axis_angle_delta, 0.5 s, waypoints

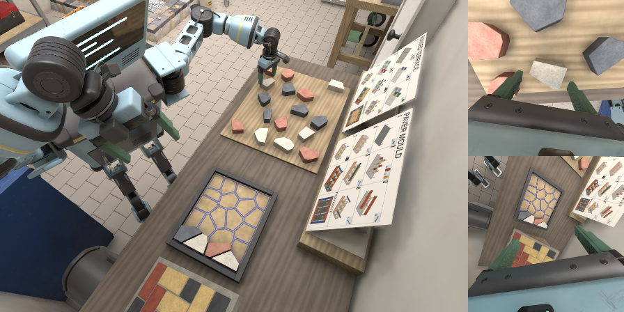R 471 11 495, 19 31 -93, 39 85 36, 110. L 98 732 61, 0 0 -100, 12 -99 0, 89. Base. Camera 833 -44 927, -45 34 -83, 62 79 -1

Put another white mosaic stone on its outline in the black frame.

right position: 0.0 0.0 0.0
left position: 0.1 0.1 -1.6; rotation: 0.25 -0.97 0.05 0.1; gripper: 5.7
base: 0.0 0.0 0.0
